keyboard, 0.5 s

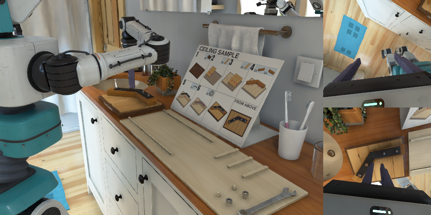R -137 344 1188, 0 100 0, 17 0 -99, 24. L -649 216 1182, 1 100 0, 90 -1 -43, 128. Base. Camera 439, 0 36 93, 100 1 0

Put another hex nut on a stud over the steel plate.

R> d39 s96 q20
